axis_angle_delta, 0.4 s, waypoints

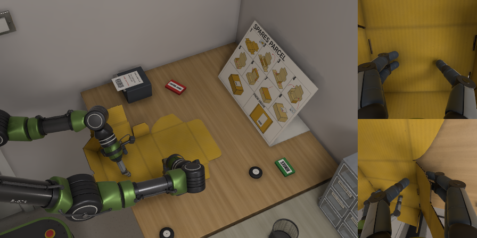R 647 -125 808, -12 31 -94, 0 -95 -31, 32, tips 0 -25 145, 12 24 147, -12 24 146. L 531 17 781, 28 0 -96, -12 -99 -4, 76, tips 0 47 145, 12 -46 146, -12 -46 147. Base. Camera 354 -854 2121, 26 57 -78, 91 -42 0

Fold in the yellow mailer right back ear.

right position: 0.1 0.0 -0.3; rotation: -0.45 0.89 -0.07 0.1; gripper: 3.1; thumb: 0.0 0.0 0.0; index: 0.0 0.1 0.1; middle: 0.0 0.0 0.0
left position: 0.0 0.1 -1.5; rotation: -0.88 0.22 -0.43 0.2; gripper: 7.8; thumb: 0.0 0.2 0.1; index: 0.0 0.0 0.0; middle: 0.0 0.1 0.2
base: 0.0 0.0 0.0
